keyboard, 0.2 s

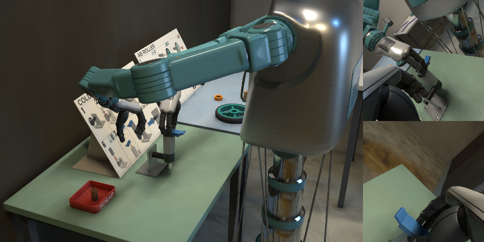R -41 715 1385, 0 100 0, -39 0 -92, 17, tips 15 30 124, 21 62 125, 4 63 125. L -160 678 1287, 0 100 0, -70 0 -72, 51, tips 15 -14 124, 21 -80 125, 4 -80 125. Base. Camera 886, 0 44 90, 100 1 0

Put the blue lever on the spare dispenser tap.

R> f1 x15 thumb -1 -8 3 index 0 5 2 middle 0 3 1
